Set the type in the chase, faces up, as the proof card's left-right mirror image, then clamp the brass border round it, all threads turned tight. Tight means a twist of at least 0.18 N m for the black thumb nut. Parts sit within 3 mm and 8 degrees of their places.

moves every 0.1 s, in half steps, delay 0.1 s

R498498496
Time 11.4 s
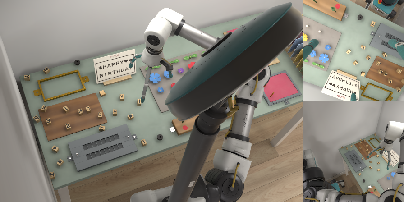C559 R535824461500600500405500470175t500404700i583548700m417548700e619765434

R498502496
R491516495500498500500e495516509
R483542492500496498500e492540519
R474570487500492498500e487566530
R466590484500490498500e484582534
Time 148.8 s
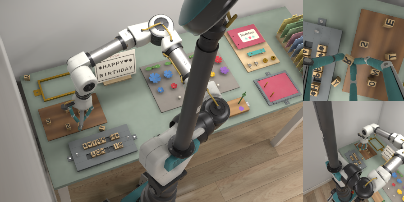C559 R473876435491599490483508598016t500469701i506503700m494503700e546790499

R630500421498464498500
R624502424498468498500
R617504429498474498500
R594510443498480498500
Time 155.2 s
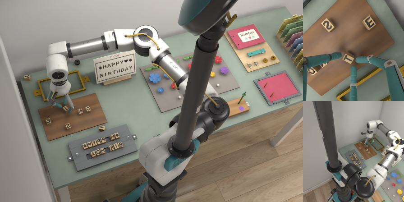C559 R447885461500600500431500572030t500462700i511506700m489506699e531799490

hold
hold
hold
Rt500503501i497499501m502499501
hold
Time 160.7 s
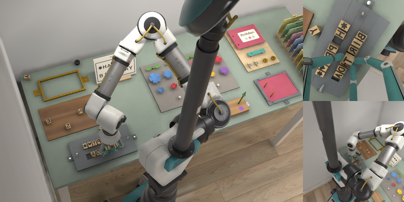C559 R500882409498600501538501408016t500469701i506503699m494503700e531762477

R500518496
R500516498
R500514498
R500512498
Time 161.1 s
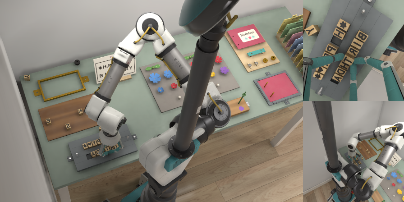C559 R499885409497600500538501408016t500469701i506503699m494503700e530763477

R500508496
R500504496
hold
hold
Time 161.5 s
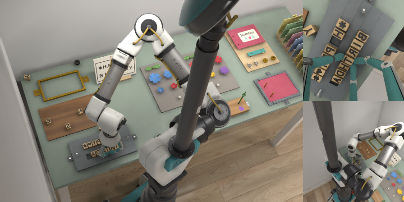C559 R499886409497600500538501408016t500469701i506503699m494503700e529764476

Rt500495500i503502500m498501500
Ri502501499
Rt500495500i502501499m498501499
Rt500496499i503502500m498501499
Rm497502500
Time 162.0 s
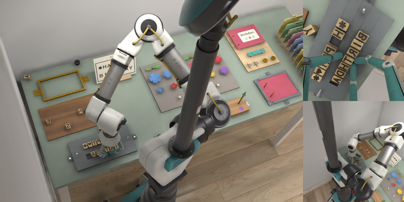C559 R499886409497600500538501408023t500464701i508504699m493504699e529764476

Rt500498499i502502501m496503501
hold
Rt500501500
Rt500501500
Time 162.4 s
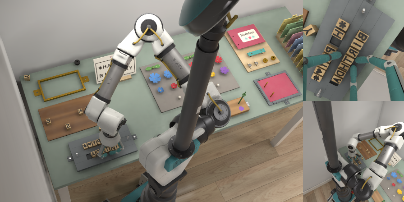C559 R499886409497600500538501408029t500462700i511506700m489507700e529764476

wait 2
R500482498502492500500
R498466500502482500500
R496458504502458500500
R495462513502434500500
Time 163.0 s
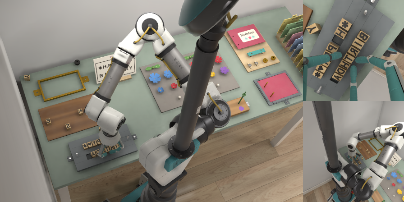C559 R499883409497600501547502412029t500462700i511506700m489507700e531763477

R492472517502414498500
R490480521502406498500
R488486521504402498500
R488490521502402500500e519524530
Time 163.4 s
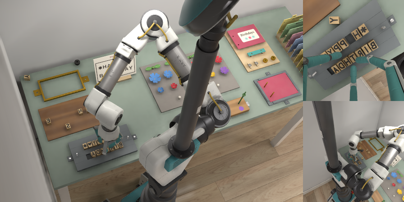C559 R498879413498600500583502445029t500462700i511506700m489507700e535766483

R490492521502400500500
R490494521502400500500
R490494519502400500500
R490496519504400500500
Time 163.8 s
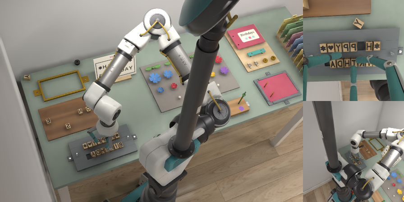C559 R496878416498600500600502497029t500462700i511506700m489507700e538770487

R490496519504400500500
R490496519504400500500
R490496517502400500500e514522519
R492498517502400498500e514518519
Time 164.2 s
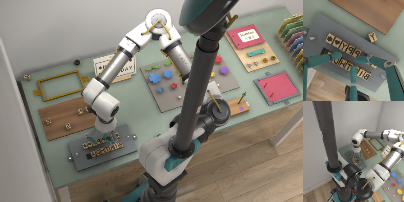C559 R495877420498600501586501551029t500462700i511506700m489507700e540774491

R492498517502400498500
R492498517502400498500
R490498519502400500500
R490498517502400500500
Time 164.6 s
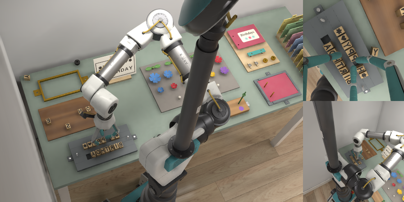C559 R493877423499600500545500589029t500462700i511506700m489507700e541778493

R492498519502400500500
R492500517502400498500e512522515
R492500517502400498500e511518513
R490498519502400500500e513516513
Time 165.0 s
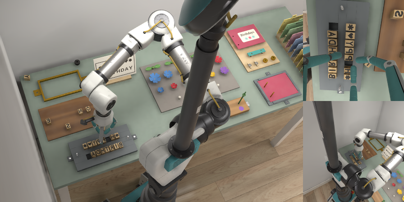C559 R492877427499600501491499600029t500462700i511506700m489507700e543781495

R490498519500400500500e516518514
R490500519500400500500e516518514
R490500521502400498500
R488500521502400498500
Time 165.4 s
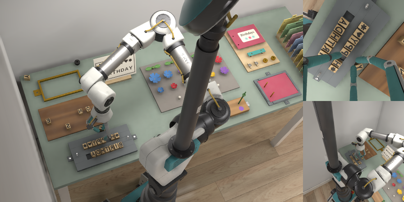C559 R491877430499600500439499579029t500462700i511506700m489507700e545784497

R488500521502400498500
R488500523500400500500
R487500528500400500500
R487502528500404500500e515514510
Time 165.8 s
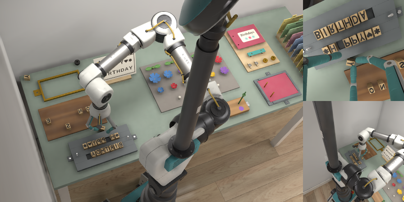C559 R489878434500600500406500535029t500462700i511506700m489507700e547787499

R488510523502422500500e511514509
R492516517502442500500
R495516509502466500500
hold
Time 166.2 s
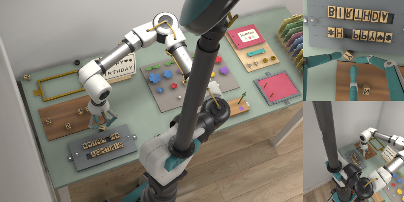C559 R487880438500600500400500498029t500462700i511506700m489507700e548790500

R498502498500494500500
R500498496
hold
hold
R500512498
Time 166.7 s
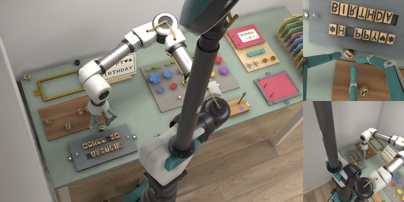C559 R487880438500600500400500495029t500462700i511506700m489507700e548790500

R500526498
R500536498500500498500
R500534496
R500526496
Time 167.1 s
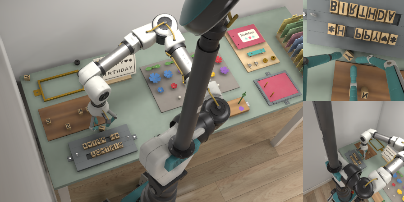C559 R487884438500600500400500495029t500462700i511506700m489507700e547793500

R502520496500500500500
R502512498
hold
hold
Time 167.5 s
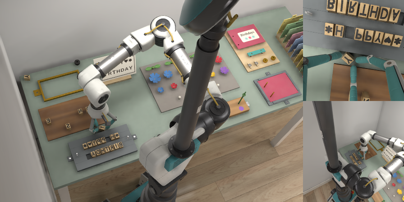C559 R487888438500600500400500495029t500462700i511506700m489507700e547795500

hold
Rt500504500i497499500m503498500
Rt500503501
Rt500503501i497498500m503498500
Rt500503501i497498500m504498500
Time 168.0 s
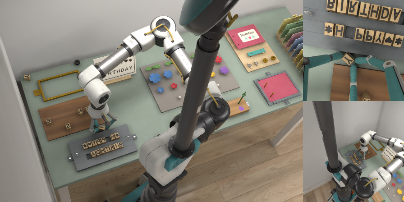C559 R487888438500600500400500495024t500465700i508505700m491505700e547795500

Rt500504500
Rt500505500
Rt500506500
Rt500506499i498498499
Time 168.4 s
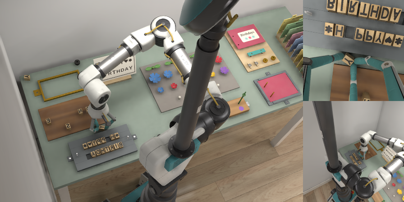C559 R487888438500600500400500495018t500469701i507505700m494504700e547795500

Ri497496499m500499499
Ri497494498
Ri497493498m499497499
Rm500497499
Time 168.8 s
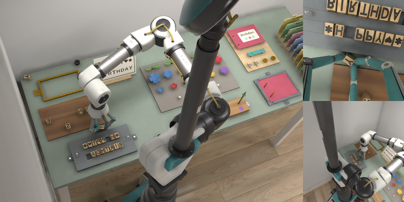C559 R487888438500600500400500495017t500470701i506504700m494504700e547795500

hold
hold
R499472494500508500500
R497448488500520500500
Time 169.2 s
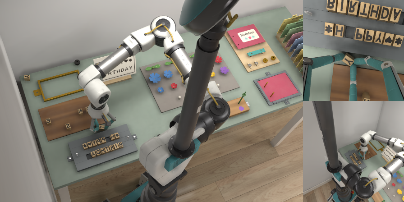C559 R487888438500600500400500495016t500470701i506504700m494503699e547794500

R490432467500546500500
R486438443500570498500e467456473
R478454424498588498500
R477472416498598498500
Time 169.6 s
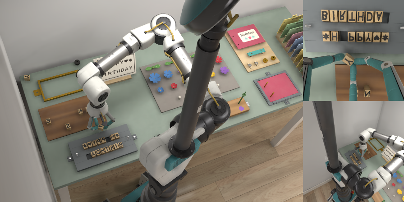C559 R486878433500600499402500522016t500470701i506504700m494503699e543788497

R476486412498602498500
R476494410500602498500
R474500406500600498500
R474506406500590498500e437486441
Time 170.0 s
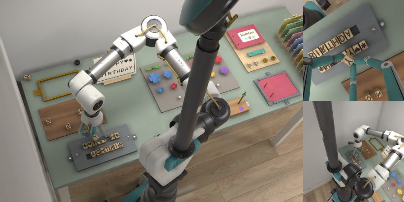C559 R482876419501600498429502571016t500470701i506504700m494503699e532785488

R480516426498568500500
R489526451498542500500
R495524476
hold
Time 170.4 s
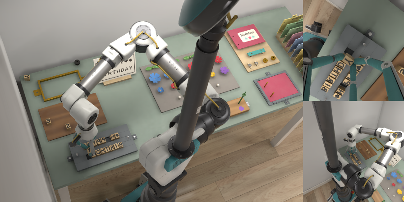C559 R478879408501600498459502591016t500470701i506504700m494503699e525785481

hold
hold
hold
hold
R498500498500486504500
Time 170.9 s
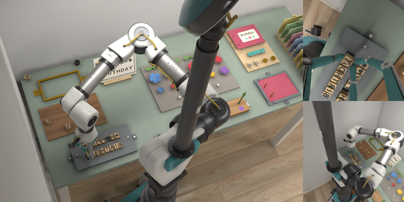C559 R478880407501600497461503592016t500470701i506504700m494503699e525785481

R498504496499476506500
R498510496499476506500
R498516498
R498518498500494502500
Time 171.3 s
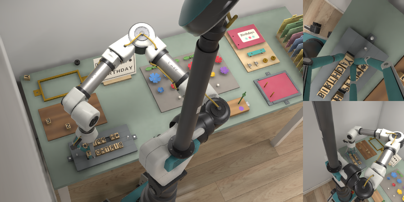C559 R478881407498600496451502587016t500470701i506504700m494503699e525786482

R500518498
R500518498
R500516498
R500514498
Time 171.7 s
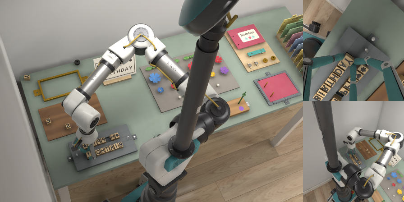C559 R478885407498600497450502587016t500470701i506504700m494503699e525788482

R500512496
hold
R500504498
hold
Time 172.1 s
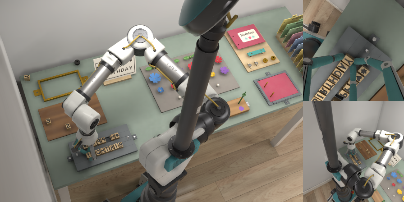C559 R478886407498600497450502587016t500469701i506503699m494503699e524789482

hold
hold
Rt500495500i502501499m498501499
hold
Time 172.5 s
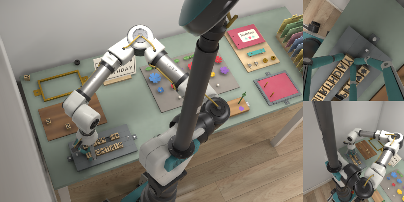C559 R478886407498600497450502587018t500468701i506503699m493503699e524789482

Rt500495500i503501499m497502499
Rt500496500i504502501m497502501
Rt500497499m497502501
Ri502502501m498502501
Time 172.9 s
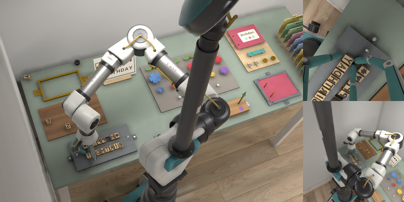C559 R478886407498600497450502587028t500462700i510506699m489505699e524789482

Rt500500499
Ri501501500
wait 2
R492476505500500502500
R484454518500502504500
R461448547503506508500
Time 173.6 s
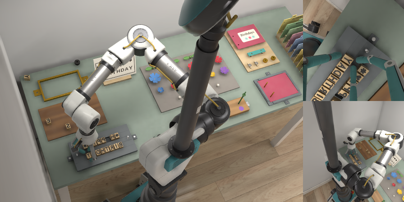C559 R477884408497600497450501587030t500462699i511507699m489506699e525788483

R440460573503510510500
R424478593504512514500
R417488604502514516500e536500532
R415494606502516520500
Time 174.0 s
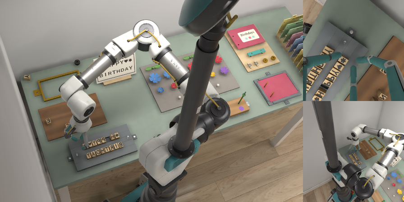C559 R466879422490600498456497590030t500462699i511507699m489506699e531786487

R415496606502518522500
R415498606503520524500
R415500606503520524500
R415500606503522526500
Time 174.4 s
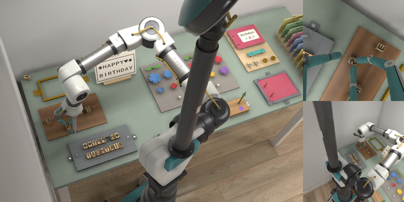C559 R451878440478598501466492594030t500462699i511507699m489506699e536788492

R415500606501522526500
R415500606501522526500e520520518
R415500606501520526500
R415500606499520526500
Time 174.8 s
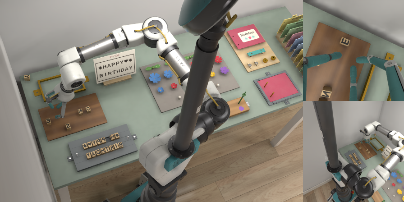C559 R436878458465594504479488597030t500462699i511507699m489506699e539791495

R415500606499520526500
R415498606499518526500
R415500606499518526500
R415500604497516525500
